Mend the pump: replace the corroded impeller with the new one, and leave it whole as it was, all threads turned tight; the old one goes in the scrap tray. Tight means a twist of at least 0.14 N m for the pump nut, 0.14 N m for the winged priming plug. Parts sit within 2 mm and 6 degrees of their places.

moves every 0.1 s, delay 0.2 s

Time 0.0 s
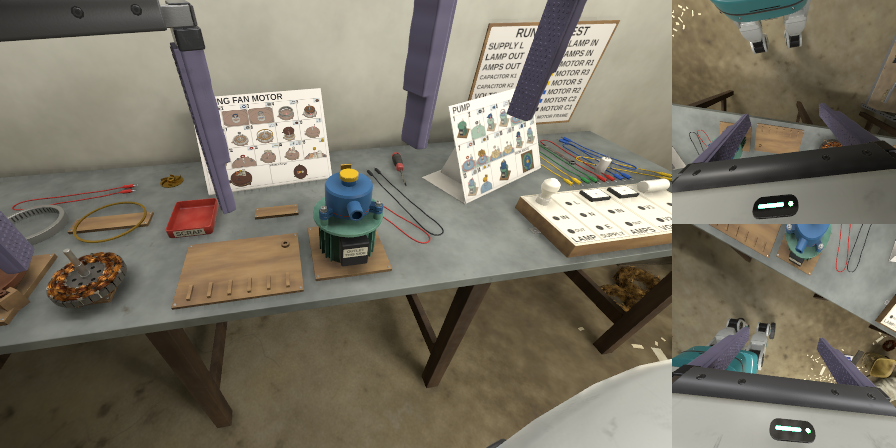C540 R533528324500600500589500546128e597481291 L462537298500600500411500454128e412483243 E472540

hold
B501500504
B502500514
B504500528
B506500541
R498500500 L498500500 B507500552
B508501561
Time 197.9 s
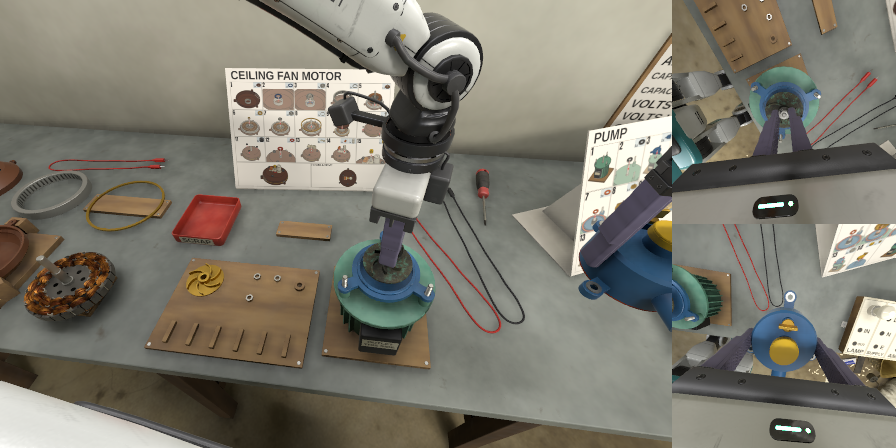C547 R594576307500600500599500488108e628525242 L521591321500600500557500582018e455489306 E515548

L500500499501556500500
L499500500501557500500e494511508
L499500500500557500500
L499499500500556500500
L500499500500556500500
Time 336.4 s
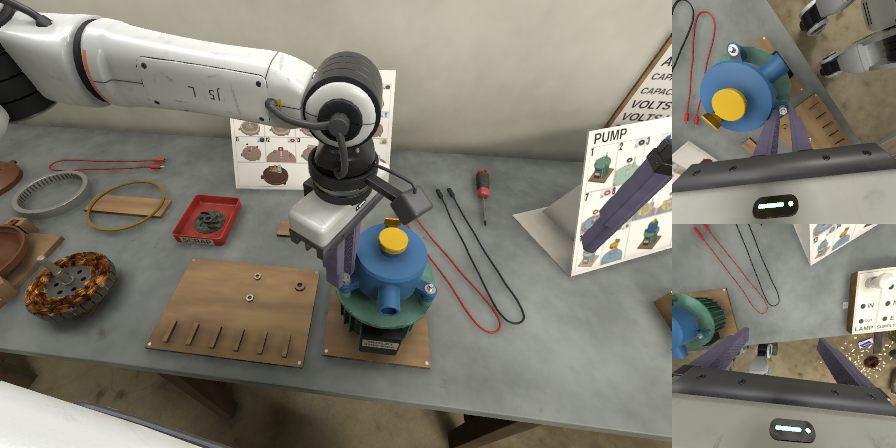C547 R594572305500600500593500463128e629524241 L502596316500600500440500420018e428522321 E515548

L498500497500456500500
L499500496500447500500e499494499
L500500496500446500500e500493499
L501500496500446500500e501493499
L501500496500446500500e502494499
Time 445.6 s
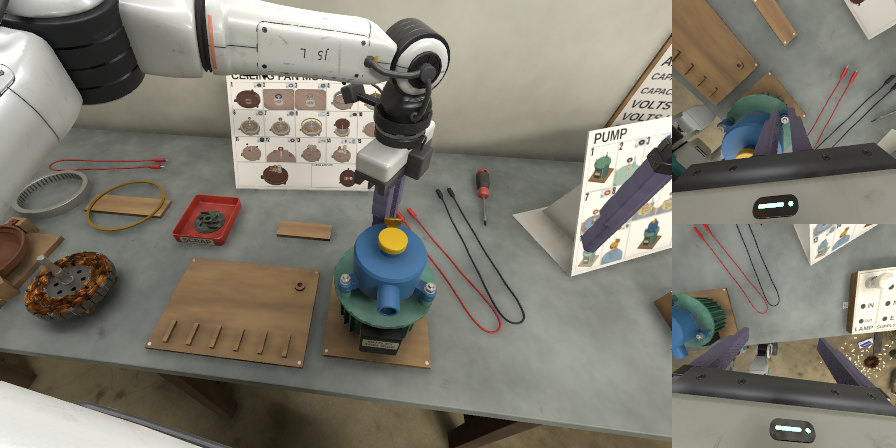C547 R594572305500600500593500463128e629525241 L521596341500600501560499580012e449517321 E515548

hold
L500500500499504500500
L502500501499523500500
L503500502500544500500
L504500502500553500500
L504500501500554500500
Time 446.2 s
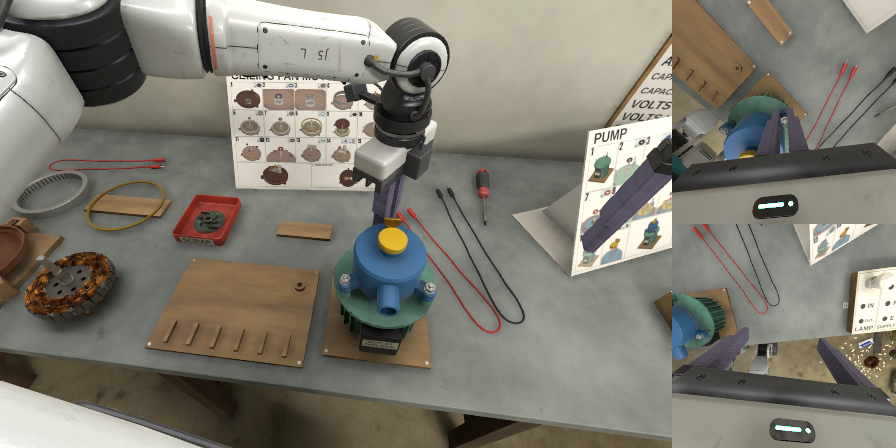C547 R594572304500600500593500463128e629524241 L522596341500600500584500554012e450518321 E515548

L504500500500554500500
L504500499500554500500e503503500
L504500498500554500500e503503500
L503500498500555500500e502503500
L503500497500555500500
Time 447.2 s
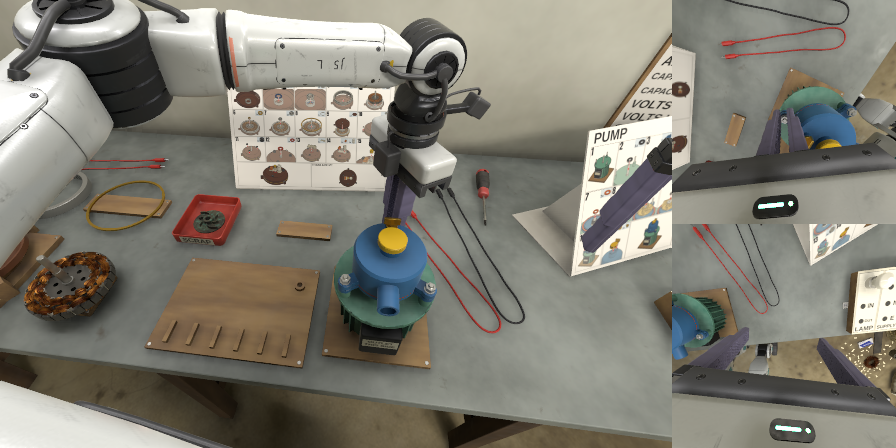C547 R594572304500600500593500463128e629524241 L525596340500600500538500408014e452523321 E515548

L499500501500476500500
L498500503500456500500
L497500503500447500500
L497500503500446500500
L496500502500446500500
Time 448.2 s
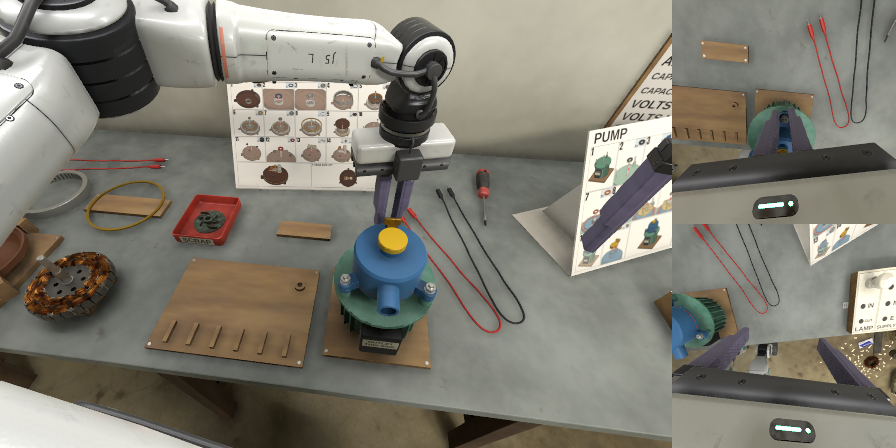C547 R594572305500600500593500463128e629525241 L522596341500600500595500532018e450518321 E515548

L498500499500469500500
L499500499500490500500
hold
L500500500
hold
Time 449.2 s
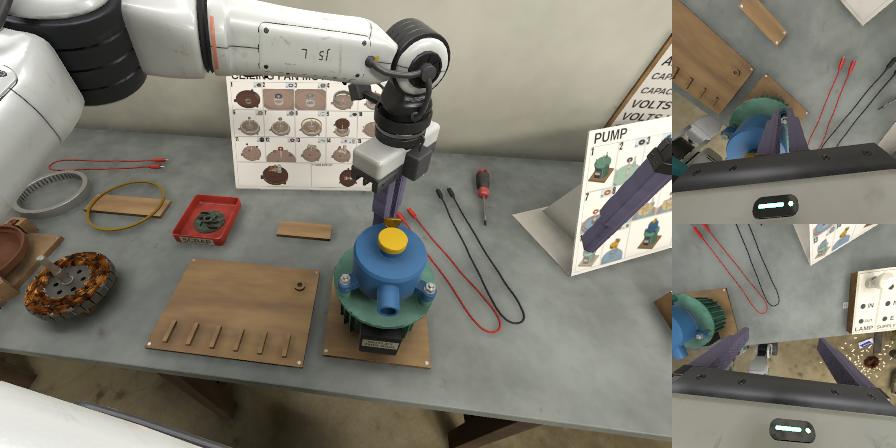C547 R594572304500600500593500463128e629524241 L522596341500600500589500545012e450518321 E515548

L504500500500554500500
L504500499500554500500
L504500499500554500500
L503500498500554500500
L503500497500555500500
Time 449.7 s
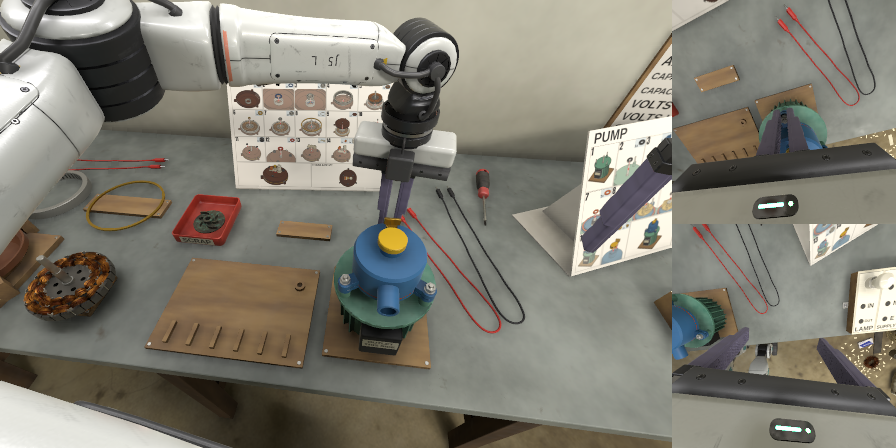C547 R594572305500600500593500463128e629524241 L524596341500600500584500445012e452522321 E515548

L502500497500551500500
L501500498500531500500
L500500499500510500500
hold
hold
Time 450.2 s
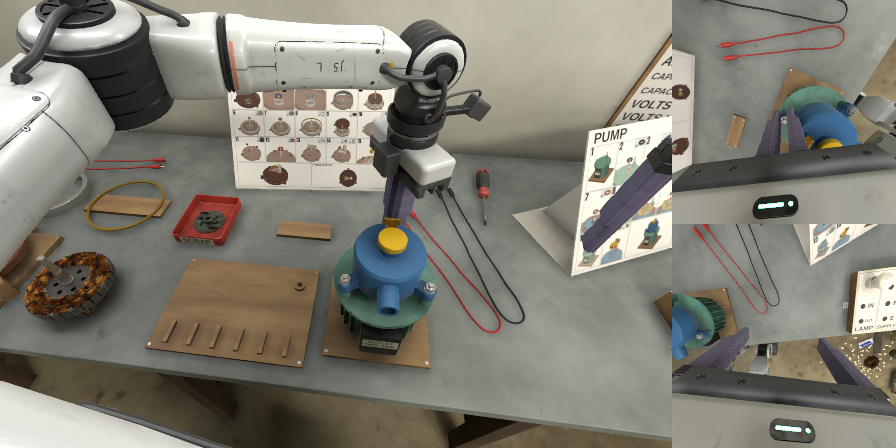C547 R594572305500600500593500463128e629524241 L525596340500600500539500408012e452524321 E515548

L499500500500500500510
L499500500500500500506
hold
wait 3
L500500501500487500500
L499500503500465500500e500494499
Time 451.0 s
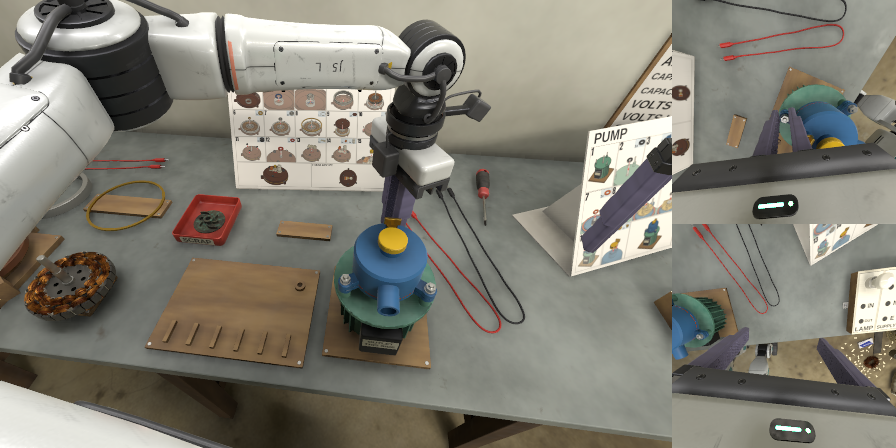C547 R594572305500600500593500463128e629524241 L525596340500600500539500408018e452524321 E515548

L498499503500451500500
L497499502500446500500
L496500502500445500500
L496500501500446500500
L496500500500446500500
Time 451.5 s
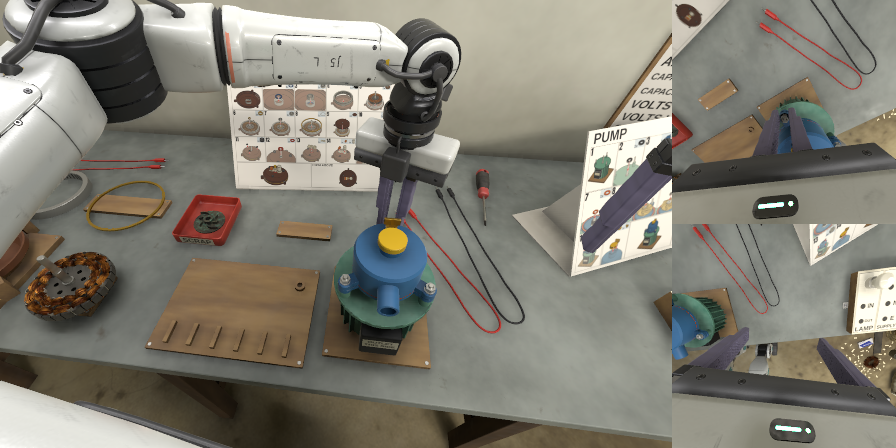C547 R594572305500600500593500463128e629525241 L523596341500600500596500471018e451521321 E515548

L496500499500446500500
L496500499500446500500
L497500498500446500500
L497500498500458500482
L499500499500480500500
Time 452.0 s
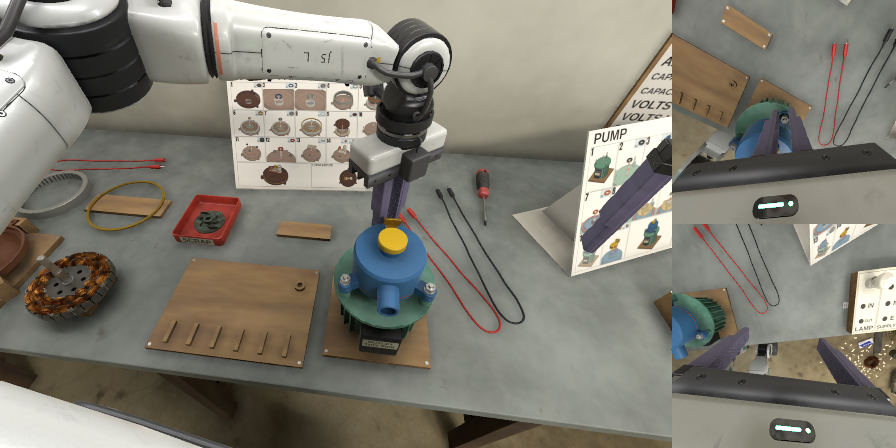C547 R594572305500600500593500463128e629525241 L521596341500600500574500568018e450518321 E515548

L500500500
hold
hold
hold
L501500501500512500500
L502500502500533500500e502501500
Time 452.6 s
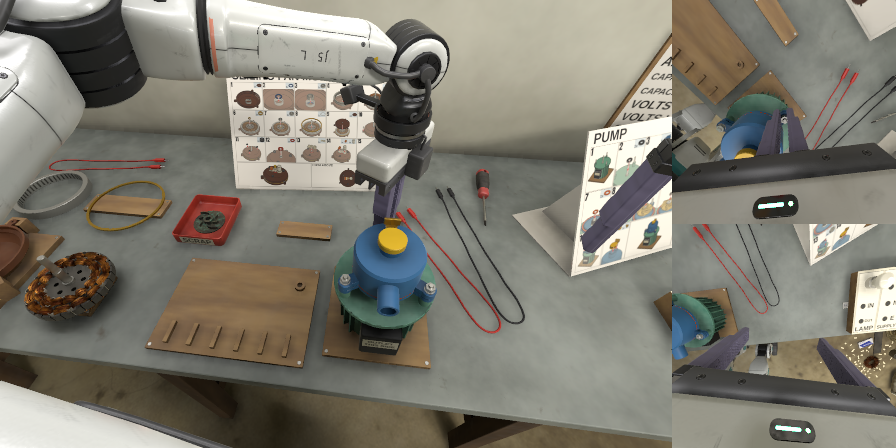C547 R594572305500600500593500463128e629525241 L521596341500600500560500580012e449518321 E515548

L503500502500546500500
L504500502500550500500
L504500501500551500500
L504500500500551500500
L504500499500551500500
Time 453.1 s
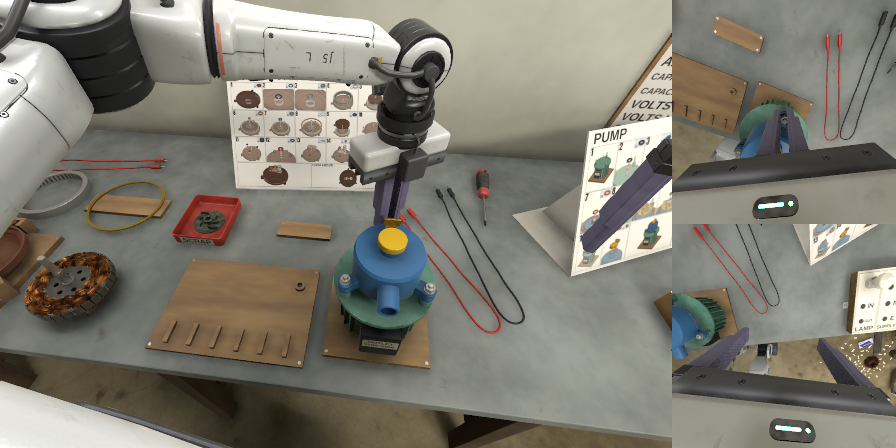C547 R594572305500600500593500463128e629525241 L522596341500600500598500520012e451520321 E515548

L503500498500552500500
L502500498500540500510
L501500499500519500506
hold
hold
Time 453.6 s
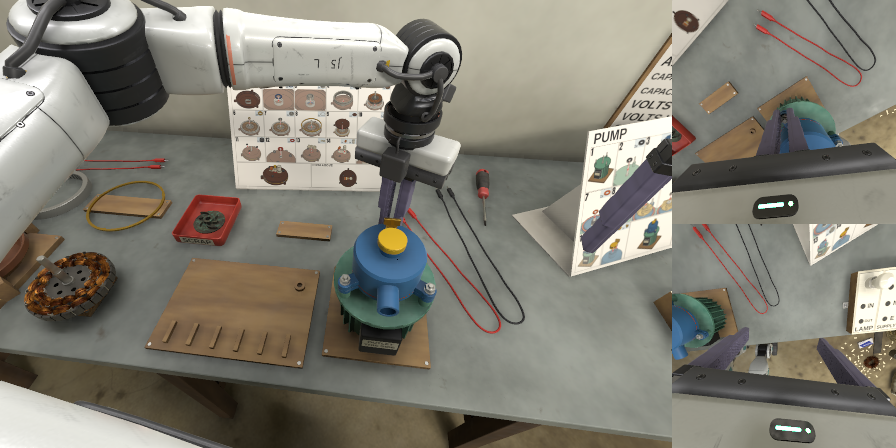C547 R594572304500600500593500463128e629525241 L524596341500600500581500441012e452522321 E515548

hold
hold
L499500499500490500500
L497500498500471500500
L496500498500459500500
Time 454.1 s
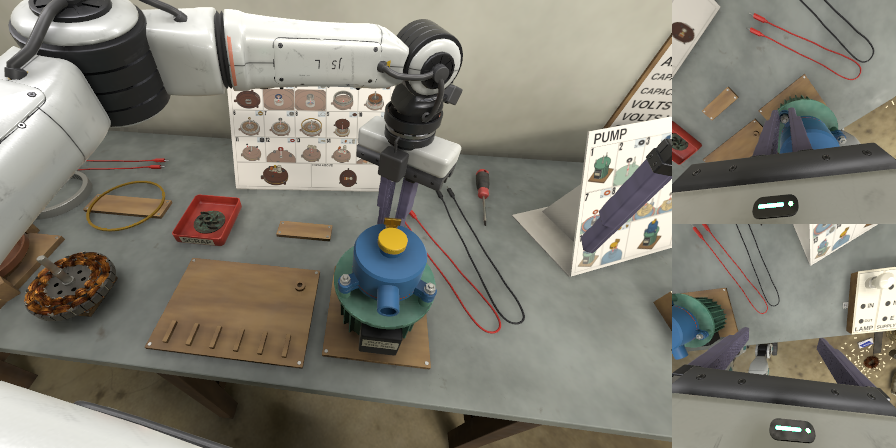C547 R594572305500600500593500463128e629525241 L524596341500600500587500450018e452522321 E515548

L497500499500455500500
L498500500500455500500e500493499
L499500500500455500500
L499500499500465500482
L500500499500484500500
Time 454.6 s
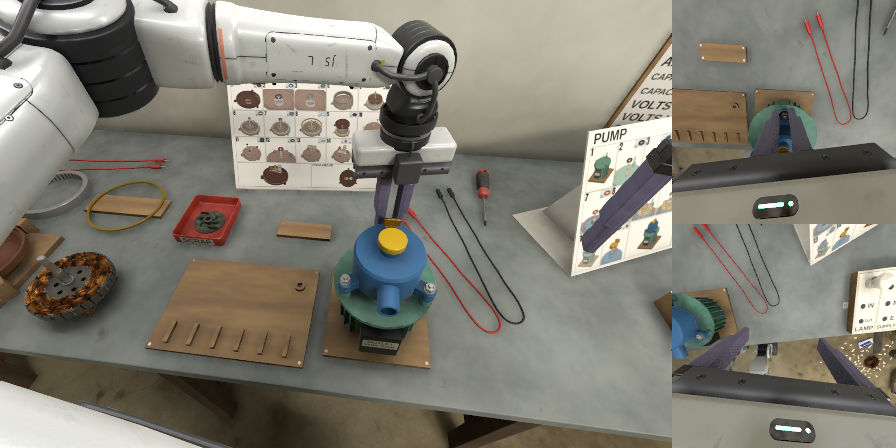C547 R594572305500600500593500463128e629525241 L523597340500600500597500525018e451519321 E515548

L500500500
L500500500500500500500
hold
hold
L500500500500513500500
L501500500500536500500
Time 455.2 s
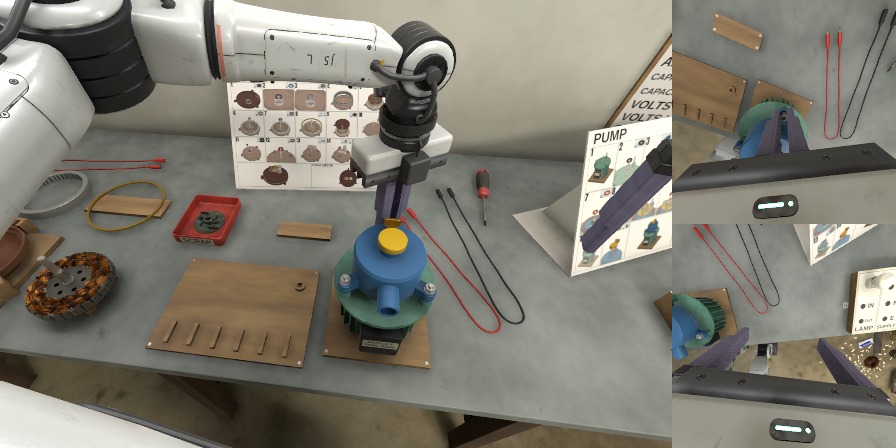C547 R594572305500600500593500463128e629525241 L523597340500600500592500539012e451519321 E515548

L502500500500552500500
L502500500500556500500
L501500500500544500500
L500500500500521500500
hold
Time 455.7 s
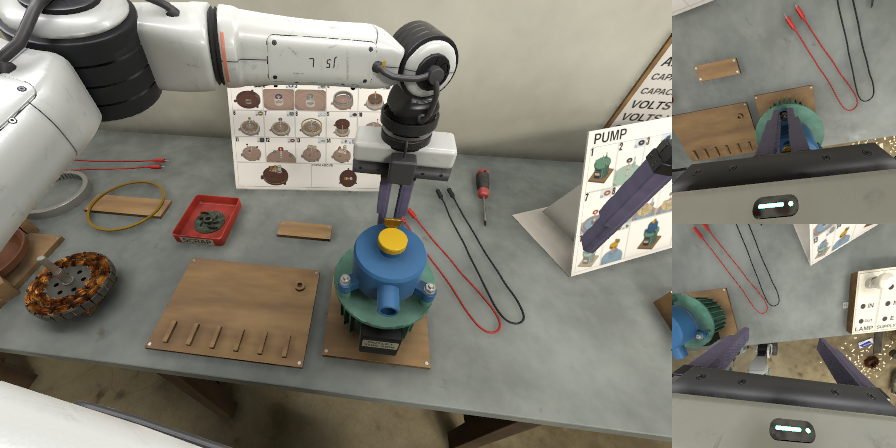C547 R594572305500600500593500463128e629525241 L523597340500600500594500466014e451522321 E515548

L500500500500501500500
hold
hold
L500500500500500500510
L500500500500500500505
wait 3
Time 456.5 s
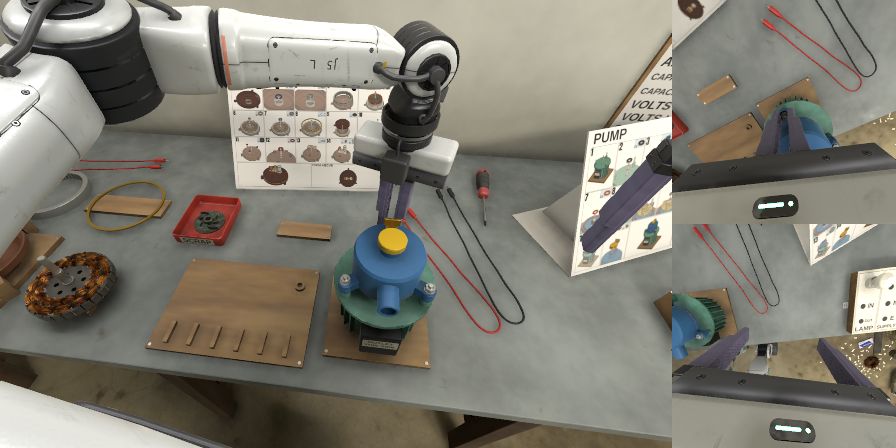C547 R594572305500600500593500463128e629525241 L523597340500600500590500456018e451522321 E515548

hold
L500493500500500500517
L500481500
L500467500
L500454499
L498456491500492500500
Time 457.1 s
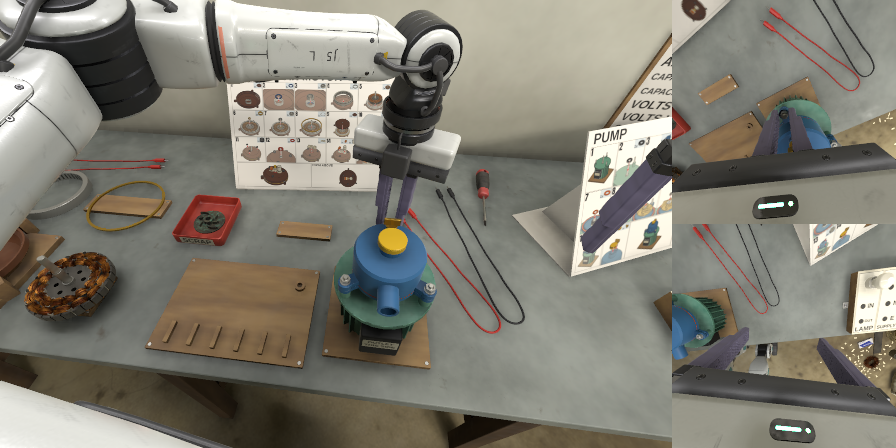C547 R594572305500600500593500463128e629525241 L523588340500600500590500456029e451518321 E515548

L496472476500478500500e492478494
L495492473500475500500
L497507482499483500500
L499515492499491500500
L500517498
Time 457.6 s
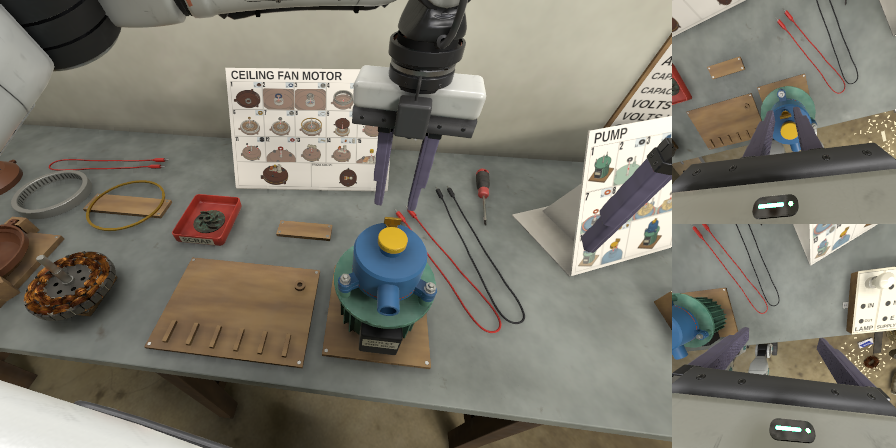C547 R594572305500600500593500463128e629524241 L522576331500600500599500484035e447509319 E515548

L500512500
L500506500
L500502500500500500464
hold
hold
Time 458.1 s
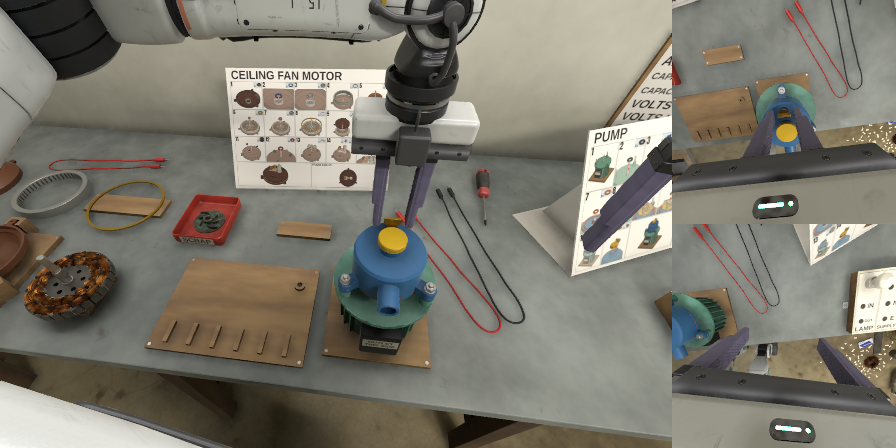C547 R594572305500600500593500463128e629524241 L522582330500600500599500487035e447511319 E515548

hold
hold
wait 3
L500500500500502500500
L500500500500504500500
L500500500500505500500
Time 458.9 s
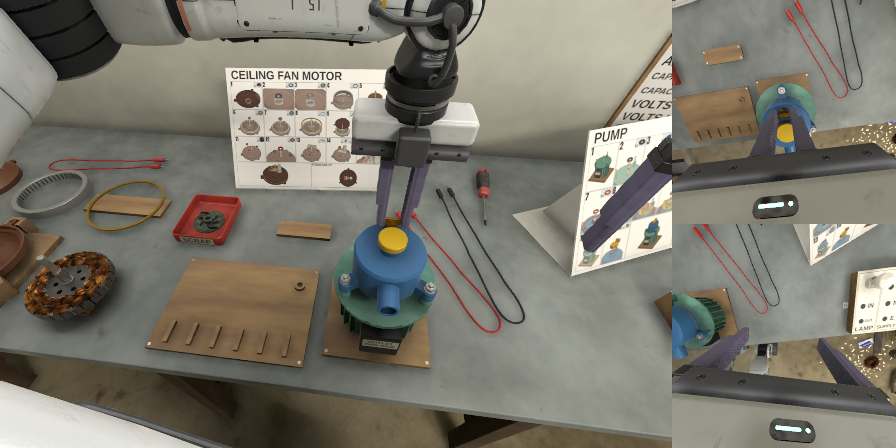C547 R594572305500600500593500463128e629524241 L522582330500600500599500487024e447511319 E515548

L500500500500505500500
hold
L500500500500502500500
hold
hold
L500500500500501500512
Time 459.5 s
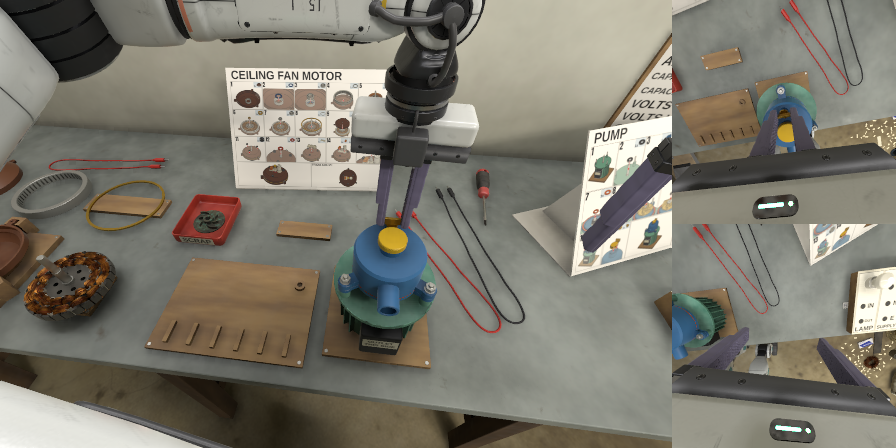C547 R594572305500600500593500463128e629524241 L522582330500600500598500482024e447512319 E515548

hold
hold
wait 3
L499493499500501500485
L498480498
L489478489500508500500
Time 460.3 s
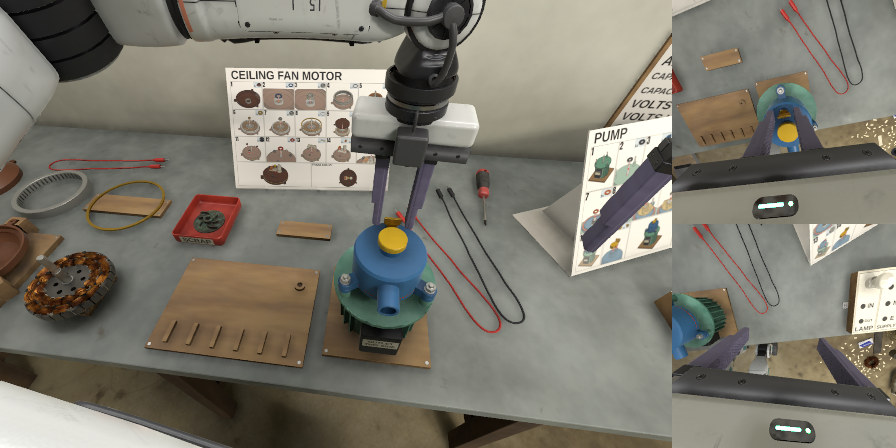C547 R594572304500600500593500463128e629524241 L522581330500600500598500480036e447511319 E515548

L471487474500521500500
L461499465500528500500
L462509466500527500500
L473522475499520501500
L487536487499510501500
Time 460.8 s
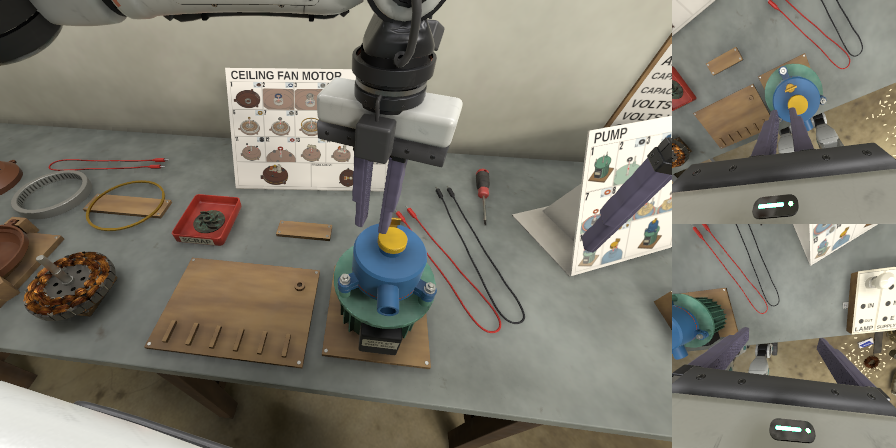C547 R594572305500600500593500463128e629524241 L509575319501600501587500451021e431509318 E515548

L496539496
L499531499e502510503
L500523499e503506502
L501516500e502507502
L500510500
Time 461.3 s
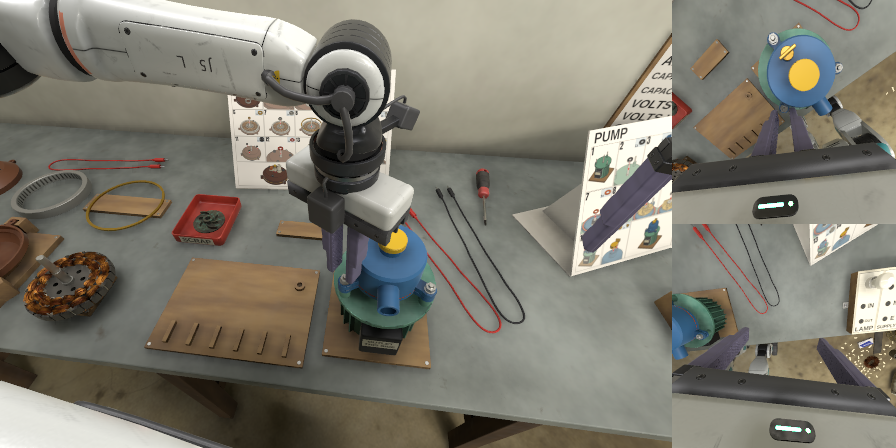C547 R594572305500600500593500463128e629524241 L503594314500600500580500439021e429516320 E515548

L500505500
L500501500500500500479
hold
hold
hold
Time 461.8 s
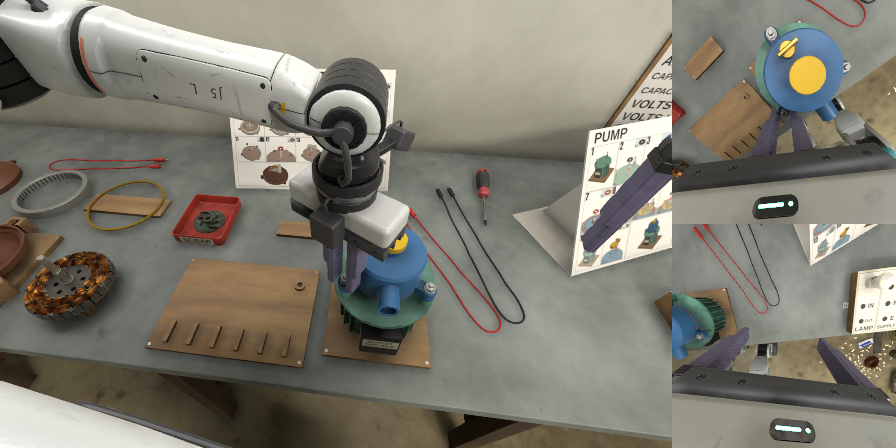C547 R594572305500600500593500463128e629524241 L503596313500600500580500439017e429518321 E515548

hold
hold
L499500501500524500500
L499500502500548500500
L499500502500555500500
L499499502500552500500
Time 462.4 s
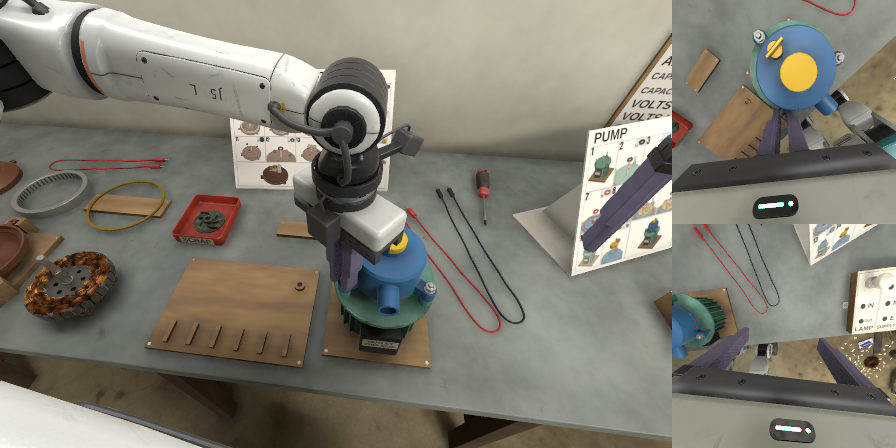C547 R594572305500600500593500463128e629524241 L503596314500600500554500416012e429519321 E515548

L499500501500533500500
L500500501500512500500
hold
hold
L500500500500500500510
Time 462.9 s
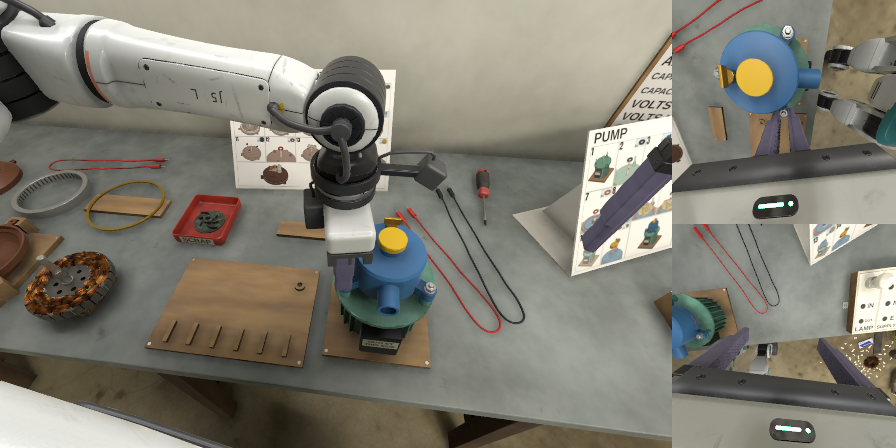C547 R594572305500600500593500463128e629524241 L503596314500600500507500400014e428521321 E515548

L500500500500500500505
hold
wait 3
L500498500500500500531
L500488500
L500476500e499485497
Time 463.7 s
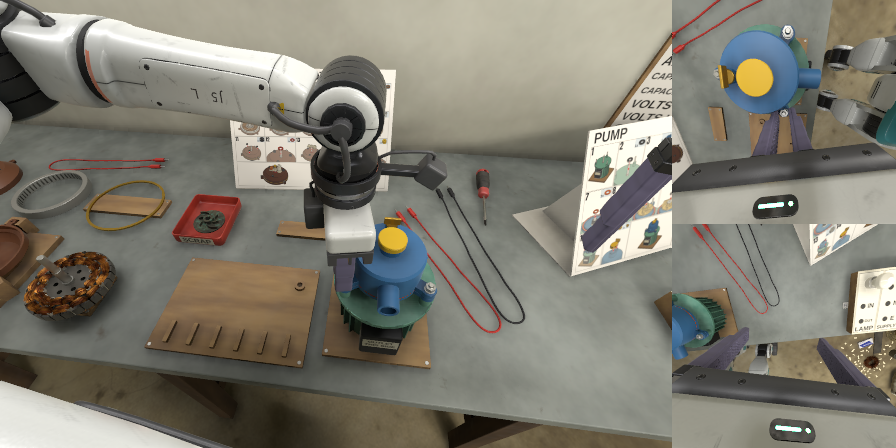C547 R594572305500600500593500463128e629524241 L503596314500600500507500400019e428521321 E515548

L500462500
L497453501500501500500
L481458504500508500500
L464469507500515500500
L452484509500520500500
